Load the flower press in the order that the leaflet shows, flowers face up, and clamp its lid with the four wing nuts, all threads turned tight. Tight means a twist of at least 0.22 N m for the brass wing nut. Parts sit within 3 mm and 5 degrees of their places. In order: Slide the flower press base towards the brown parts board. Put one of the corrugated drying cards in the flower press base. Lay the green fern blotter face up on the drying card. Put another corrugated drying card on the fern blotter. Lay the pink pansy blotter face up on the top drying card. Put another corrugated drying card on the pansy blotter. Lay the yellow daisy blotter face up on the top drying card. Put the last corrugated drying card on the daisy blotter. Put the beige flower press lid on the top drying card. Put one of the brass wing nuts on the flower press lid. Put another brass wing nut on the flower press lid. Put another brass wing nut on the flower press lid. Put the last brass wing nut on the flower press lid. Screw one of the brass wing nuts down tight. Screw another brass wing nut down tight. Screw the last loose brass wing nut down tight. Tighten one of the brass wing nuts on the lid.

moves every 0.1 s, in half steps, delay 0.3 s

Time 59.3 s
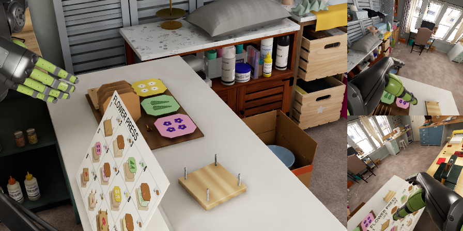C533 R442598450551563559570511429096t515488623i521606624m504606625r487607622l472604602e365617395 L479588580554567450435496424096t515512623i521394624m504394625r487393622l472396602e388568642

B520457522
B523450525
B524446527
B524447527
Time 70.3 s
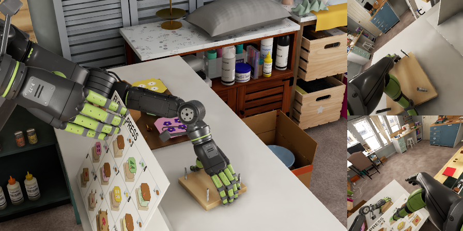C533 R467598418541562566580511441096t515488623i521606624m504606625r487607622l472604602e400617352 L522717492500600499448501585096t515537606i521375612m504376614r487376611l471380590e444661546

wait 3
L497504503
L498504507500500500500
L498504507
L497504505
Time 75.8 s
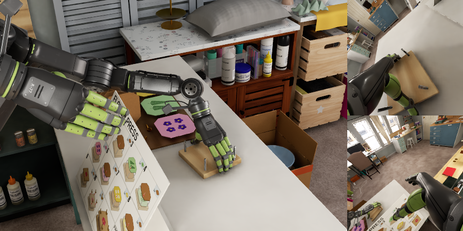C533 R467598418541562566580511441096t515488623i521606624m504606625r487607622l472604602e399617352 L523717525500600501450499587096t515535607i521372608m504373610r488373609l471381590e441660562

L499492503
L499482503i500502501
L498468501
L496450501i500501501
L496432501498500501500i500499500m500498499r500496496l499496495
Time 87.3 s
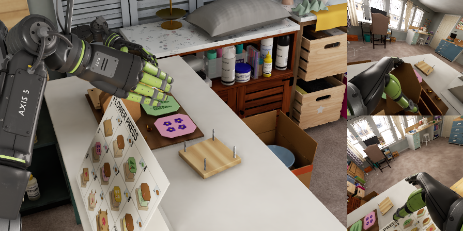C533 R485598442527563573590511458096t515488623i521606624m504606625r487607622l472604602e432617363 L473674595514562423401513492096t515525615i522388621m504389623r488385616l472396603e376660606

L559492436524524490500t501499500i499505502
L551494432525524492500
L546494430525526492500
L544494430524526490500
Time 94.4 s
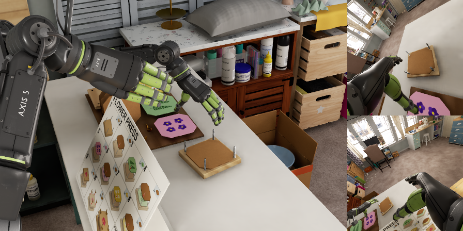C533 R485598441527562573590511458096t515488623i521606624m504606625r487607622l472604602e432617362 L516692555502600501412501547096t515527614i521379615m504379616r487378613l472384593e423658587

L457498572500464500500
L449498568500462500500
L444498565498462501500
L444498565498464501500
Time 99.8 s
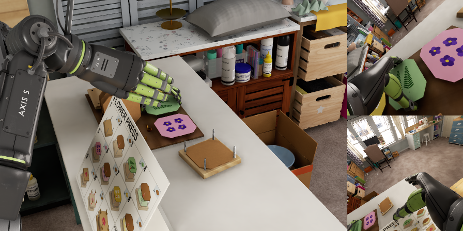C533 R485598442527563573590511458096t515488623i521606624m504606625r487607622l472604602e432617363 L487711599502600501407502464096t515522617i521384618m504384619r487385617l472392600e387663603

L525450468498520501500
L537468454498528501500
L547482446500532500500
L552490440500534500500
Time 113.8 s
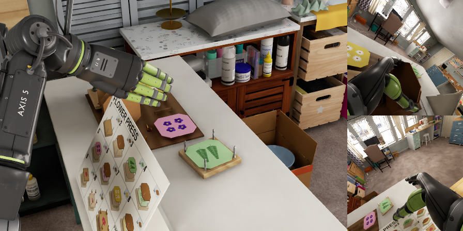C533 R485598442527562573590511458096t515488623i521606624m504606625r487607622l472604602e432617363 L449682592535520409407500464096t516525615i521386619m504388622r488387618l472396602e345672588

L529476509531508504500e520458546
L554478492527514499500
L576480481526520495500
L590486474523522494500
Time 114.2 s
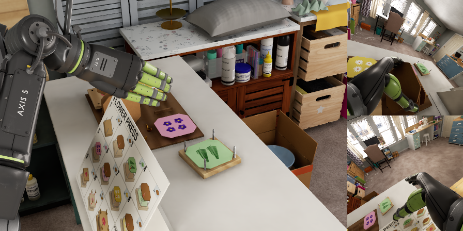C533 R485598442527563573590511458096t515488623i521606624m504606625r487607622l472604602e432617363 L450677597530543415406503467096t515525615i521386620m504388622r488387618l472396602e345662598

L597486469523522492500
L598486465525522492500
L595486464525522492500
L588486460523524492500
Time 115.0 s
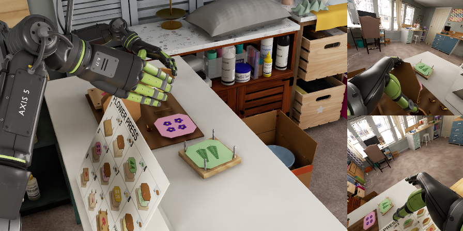C533 R485598442527563573590511458096t515488623i521606624m504606625r487607622l472604602e432617363 L488673583508569428402518505096t515525615i522386620m504388622r488387618l472396602e387658606

L543494435524526490500
L541496435524526490500
L541496435525526492500
L541496435525526492500
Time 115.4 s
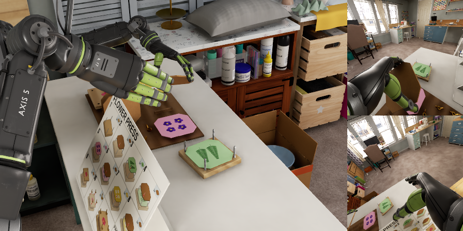C533 R485598442527563573590511458096t515488623i521606624m504606625r487607622l472604602e432617363 L499672570500581441406521528096t515525615i522386620m504388622r488387618l472396602e404657601

L539496434524526490500i499504502
L536504433524526490500
L532514432525526492500
L526526432525526492500e546488461
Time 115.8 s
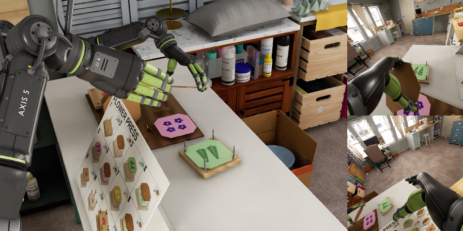C533 R485598441527563573590511458096t515488623i521606624m504606625r487607622l472604602e432617363 L509673555496591459417519552096t515525615i521386620m504388622r488387618l472396602e418655593

L521534430524526490500
L516542429524526490500
L514546430525526492500
L514550430523524492500
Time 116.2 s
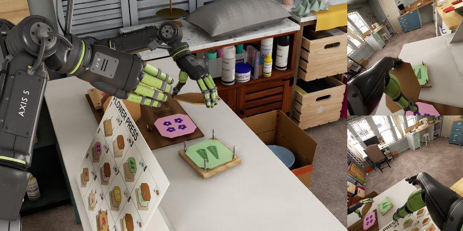C533 R485598441527563573590511458096t515488623i521606624m504606625r487607622l472604602e432617363 L514678542495597475428514568096t515525615i521386620m504388622r488387618l472396602e429652584

L514550434520522491500
L512548447518520492500
L506544462515516493500
L503534478507508496500
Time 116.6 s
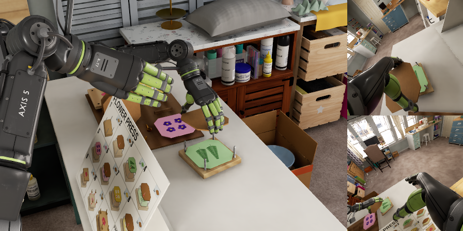C533 R485598441527562573590511458096t515488623i521606624m504606625r487607622l472604602e432617363 L518690527498600493443505582096t515525615i521386620m504388622r488387618l472396602e436653573

L499524492504502499500
hold
hold
hold
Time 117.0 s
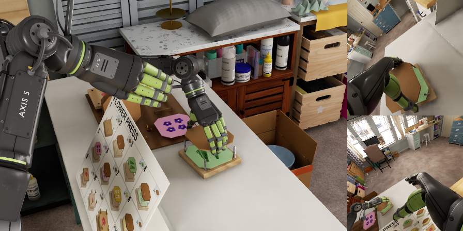C533 R485598441527562573590511458096t515488623i521606624m504606625r487607622l472604602e432617363 L519698522500600500449500586096t515525615i521386620m504388622r488387618l472396602e438654567

L498498501
hold
L496502501499500498500
L496506501497500497500
L497516503497498497500
L497526503499498496500i501504502r500503501
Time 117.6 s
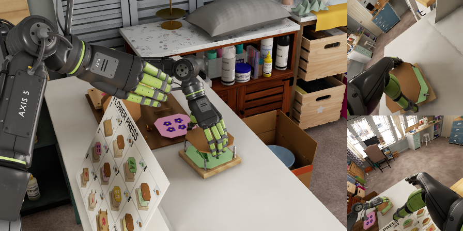C533 R485598441527562573590511458096t515488623i521606624m504606625r487607622l472604602e432617363 L519698522501600500449500586096t515525615i521386620m504388622r488387618l472396602e438655567

L497534503499498496500
L496536501
L496534501
L498526501
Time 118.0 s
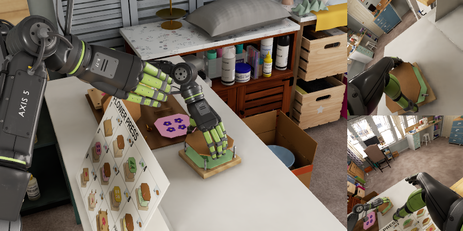C533 R485598441527562573590511458096t515488623i521606624m504606625r487607622l472604602e432617363 L519703522503600499448503585096t515525615i521386620m504388622r488387618l472396602e436658567

L498516501
L496508501
L496504501
hold
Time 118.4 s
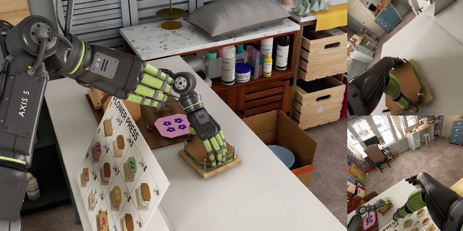C533 R485598441527562573590511458096t515488623i521606624m504606625r487607622l472604602e432617363 L520710522503600498448503585096t515525615i522386620m504388622r488387618l472396602e436660566

hold
L497500503t500499500i500502500m500501500r500501501
L497502503502502499500t500499500i500500501m500499500r500500501
L497504503t500503499i500498499m500498499r500498499l500498499
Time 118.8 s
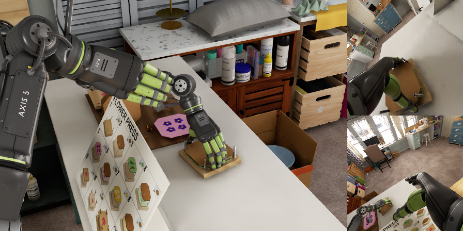C533 R485598441527562573590511458096t515488623i521606624m504606625r487607622l472604602e432617363 L519710522504600498448504585096t515525615i522386620m504388622r488387618l472396602e435660566

Lt499506497i500497498m500496498r500497498l500495497
L498504501i500499498m500496497r500499498
Li500500499r500497497
Lt500497501i500495495l500499499
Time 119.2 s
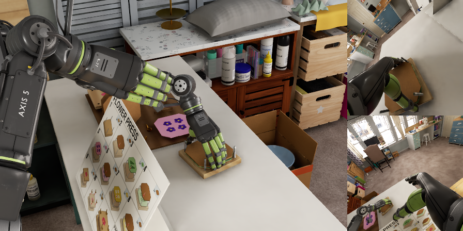C533 R485598441527562573590511458096t515488623i521606624m504606625r487607622l472604602e432617363 L519711522504600498448503586096t515528614i522385620m504386621r488384617l472393600e435660566

Lt500498501i500498496
Lt500498501i501494493
Li500496497
Li500498500
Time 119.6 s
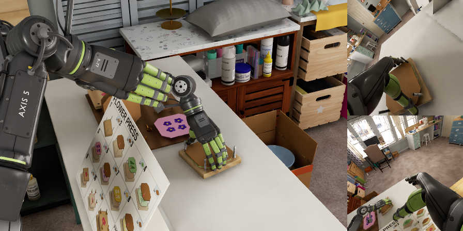C533 R485598441527562573590511458096t515488623i521606624m504606625r487607622l472604602e432617363 L519712522504600499448503586096t515528613i521383617m504382619r487382615l472391599e435660565

Li500501502
Lm500501500
L496496501t501500499
hold
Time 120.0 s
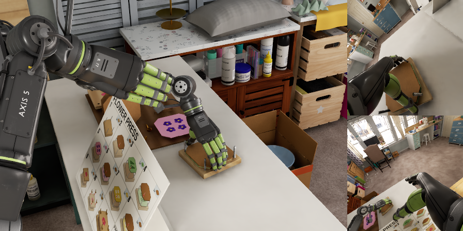C533 R485598441527562573590511458096t515488623i521606624m504606625r487607622l472604602e432617363 L519712522504600499448503586096t514527614i522379615m504382618r487381614l472390598e435660565

Li500497497m500496497r500497498l500494495
Lt503502499i500498498l500493494
Li499499499m500497498l500494495
hold
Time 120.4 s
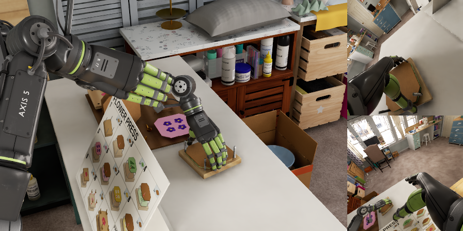C533 R485598441527562573590511458096t515488623i521606624m504606625r487607622l472604602e432617363 L519711522504600499448503586096t513525615i522380615m504382618r487381614l472389597e435660565

L498492501t500503499l500499499
L498480501l500499499
L499458503500498500500
L499436503
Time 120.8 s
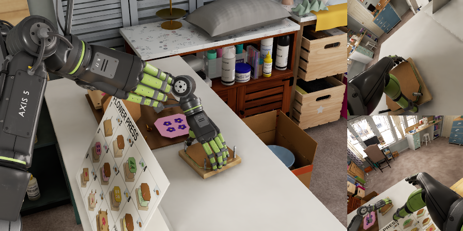C533 R485598441527562573590511458096t515488623i521606624m504606625r487607622l472604602e432617363 L519711522504600499448503586096t515527614i521379614m504379616r487379612l472383592e435660566

L497426505498494501500i500501500e504474524
L494430508498486501500
L490448514498478501500
L487470519498472501500
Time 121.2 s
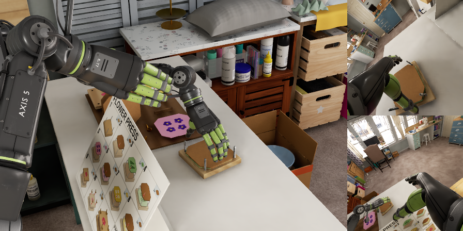C533 R485598441527562573590511458096t515488623i521606624m504606625r487607622l472604602e432617363 L519698523504600499445503584096t515527614i521379614m504379616r487379612l472382591e436656569

L487488523500466500500
L486496526500462500500
L486498526500462500500
L486498526497462499500
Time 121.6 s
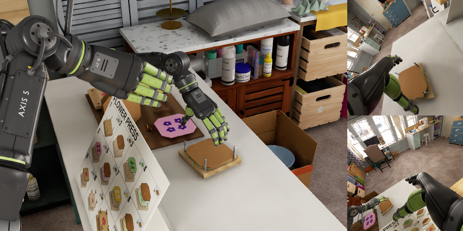C533 R485598441527562573590511458096t515488623i521606624m504606625r487607622l472604602e432617362 L517692526504600499430503572096t515527614i521380614m504379616r487379612l472382591e432656576

L486498526497462499500
L486500526500462500500
L486498526500462500500
L486498526500462500500
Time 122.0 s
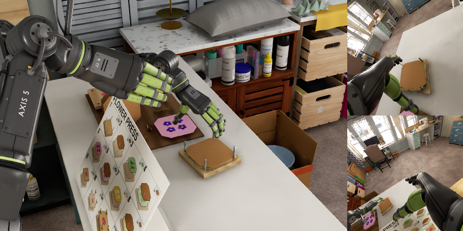C533 R485598441527562573590511458096t515488623i521606624m504606625r487607622l472604602e432617362 L515692532504600499413504548096t515527614i521380614m504379616r487379612l472382591e427659581

L487498525500462500500
L486500526501462502500
L484498529500462500500
L483498531500462500500
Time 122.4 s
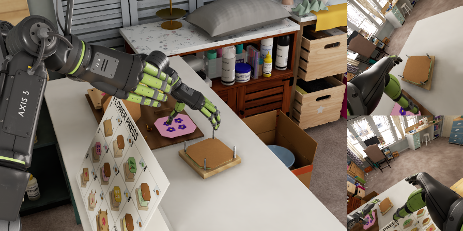C533 R485598441527562573590511458096t515488623i521606624m504606625r487607622l472604602e432617362 L512692538503600500402503518096t515527614i521380614m504379616r487379612l472382591e423662582

L479498543500464500500
L471498558500466500500
L463502572499466503500
L460508581499468503500e460498539
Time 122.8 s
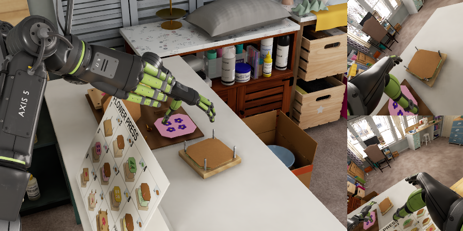C533 R485598441527562573590511458096t515488623i521606624m504606625r487607622l472604602e432617362 L508692546503600501401503490096t515527614i521380614m504379616r487379612l472382591e420664583

L464518575498476501500
L473530558500482500500
L482532534500488500500
L491530516
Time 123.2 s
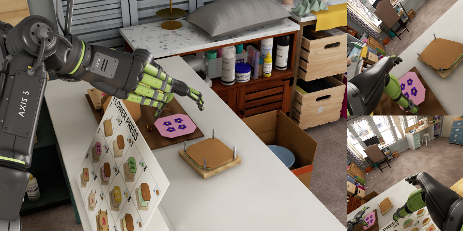C533 R485598441527562573590511458096t515488623i521606624m504606625r487607622l472604602e432617363 L501695562502600500405502469096t515527614i521380614m504379616r487379612l472382591e411665591

L495520504
hold
L497500499
hold
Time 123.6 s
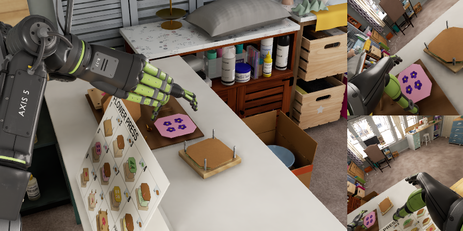C533 R485598441527562573590511458096t515488623i521606624m504606625r487607622l472604602e432617363 L499701565502600500406502465096t515527614i521380614m504379616r487379612l472382591e407667592

hold
L500504500
L503512501
L503524503
L503534503
L504538501500498500500
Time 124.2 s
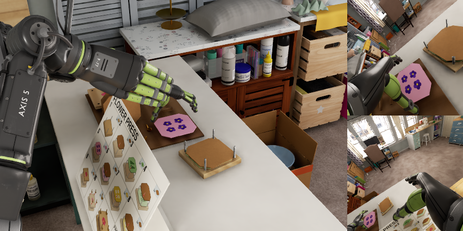C533 R485598441527562573590511458096t515488623i521606624m504606625r487607622l472604602e432617363 L499702565502600500406502465096t515527614i521380614m504379616r487379612l472382591e407667591

L503536501
L501528502
L499520503
L499510503
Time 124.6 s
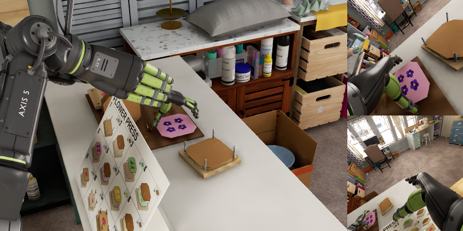C533 R485598441527562573590511458096t515488623i521606624m504606625r487607622l472604602e432617363 L501711565501600500407501465096t515527614i521380614m504379616r487379612l472382591e407669589

L498504501
hold
L498500501
hold
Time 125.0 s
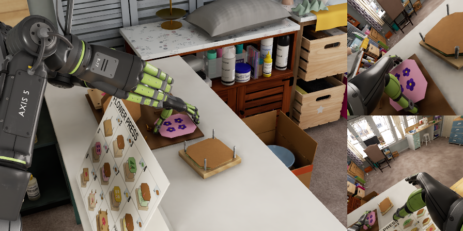C533 R485598441527562573590511458096t515488623i521606624m504606625r487607622l472604602e432617363 L501714566501600500407501464096t515527614i521380614m504379616r487379612l472382591e406670588

hold
Lt500497502i500504503m500504503r500505504l500504504
L497498499502500499500t500495503i500509506
Lt500495503i500504503m500504503r500506504l500505504
Lt500498501i500498499m500505503r500505503l500505504
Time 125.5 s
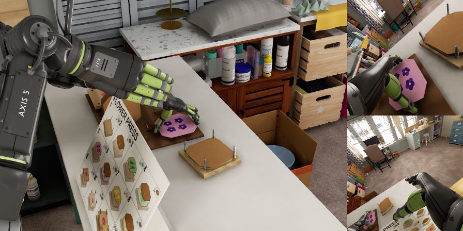C533 R485598441527562573590511458096t515488623i521606624m504606625r487607622l472604602e432617363 L501714565502600500407502464096t515527614i521380614m504379616r487379613l472382591e406671588

L498498501t500502499m500505503
Lt500500499i500503502m500500499r500501500l500503503
Lt500496501i500505502m500500499r500502501
Lt500495502
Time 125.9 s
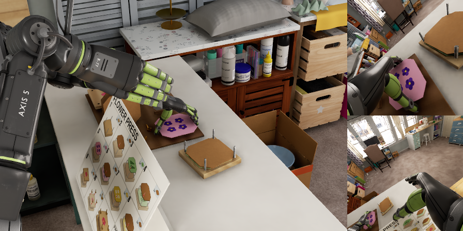C533 R485598441527562573590511458096t515488623i521606624m504606625r487607622l472604602e432617363 L501714565502600501407502464096t515525616i521382617m504384620r487385618l472389598e406671588

Lt500496502i500503502m500501501r500502501l500501501
Lt499499501i500504502r500504501
hold
Li500505502
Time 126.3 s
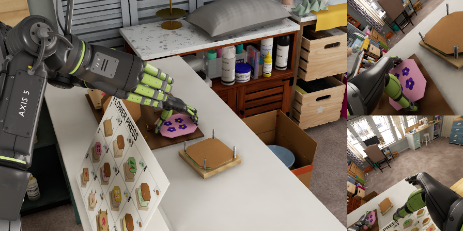C533 R485598441527562573590511458096t515488623i521606624m504606625r487607622l472604602e432617363 L501714565502600501407502464096t516522617i521384617m504384619r487385618l472392600e406671588

L498494501r501502501
L498482501
L499464498500502500500
L500446494498504501500
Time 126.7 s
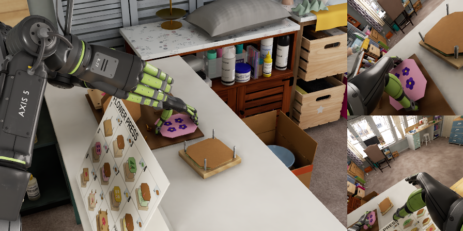C533 R485598441527562573590511458096t515488623i521606624m504606625r487607622l472604602e432617363 L501713565502600501407502464096t516522617i521384618m504385620r487386618l472392600e406670588

L508440480498508501500
L519442462500514500500t498500500r500503501
L529454442500522500500e547482482
L537470428501528502500e552484472
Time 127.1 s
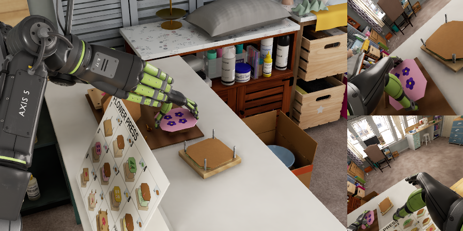C533 R485598441527562573590511458096t515488623i521606624m504606625r487607622l472604602e432617363 L502703562502600500405502469096t516522617i521384618m504385620r488386618l472392600e409668589

L541482427501532502500e550486466
L535486435498534501500
L526490451498534501500
L518492466500536500500
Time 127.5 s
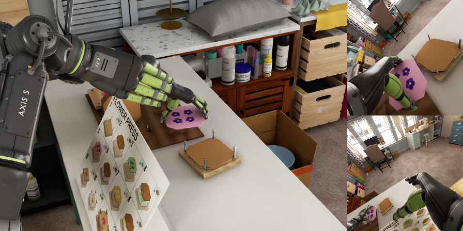C533 R485598441527562573590511458096t515488623i521606624m504606625r487607622l472604602e432617363 L509697549500600501401501487096t515523617i521384618m504385620r488386618l472392600e419665584

L513494475499536498500
L509494478497536499500
L512494479500536500500
L512494479500536500500
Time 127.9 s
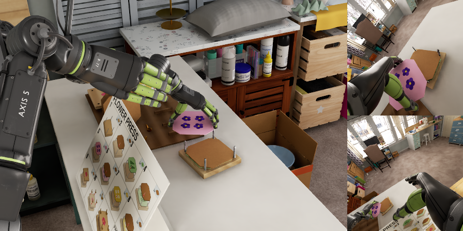C533 R485598441527562573590511458096t515488623i521606624m504606625r487607622l472604602e432617362 L514696540500600500401500514096t515523617i521384618m504385620r488386618l472392600e424662581

L512494479500536500500
L510494480500538500500
L510494480498538501500
L512494479498536501500
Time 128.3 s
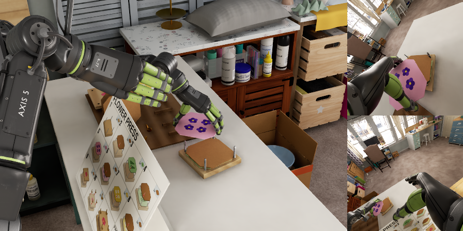C533 R485598441527562573590511458096t515488623i521606624m504606625r487607622l472604602e432617362 L518695534500600500410500544096t515523617i521384618m504385620r488386618l472392600e428659579

L512494479500536500500
L509494478500536500500t500499500i500505502r500503501
L510494480500536500500
L510496480500534500500
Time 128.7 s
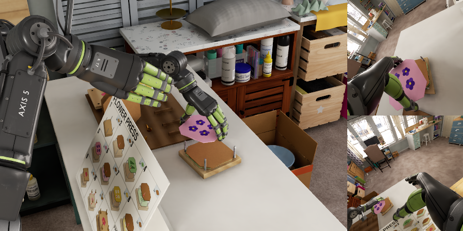C533 R485598441527562573590511458096t515488623i521606624m504606625r487607622l472604602e432617362 L520694529500600500426500567096t515523617i521384618m504385620r488386618l472392600e433656575

L509504482500530500500
L508512487500524500500
L504516492500516500500
L501516497499508498500
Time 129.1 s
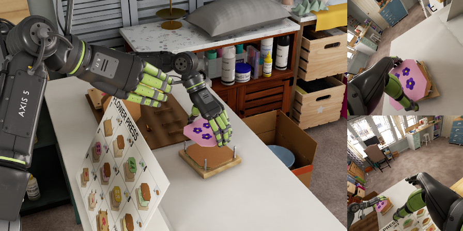C533 R485598441527562573590511458096t515488623i521606624m504606625r487607622l472604602e432617362 L523694525500600500442500582096t516523617i521385618m504385620r487386618l472392600e439652568

L498512501499504498500
hold
hold
hold
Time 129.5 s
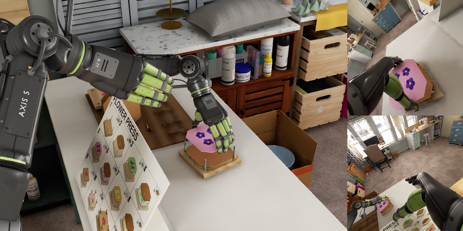C533 R485598441527562573590511458096t515488623i521606624m504606625r487607622l472604602e432617363 L524698524500600499450501586096t516523617i521385618m504385620r487386618l472392600e441651565

L497502503
L495508504500502500500
L495516504497504499500
L495522504497504497500
L495530504497502497500
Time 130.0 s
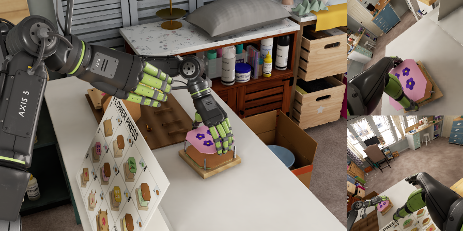C533 R485598441527562573590511458096t515488623i521606624m504606625r487607622l472604602e432617362 L523699524500600499450501587096t516523617i521385618m504385620r487386618l472392600e441652564

L495534504
L494534502t498499500i501504502
L496526501
L496516501
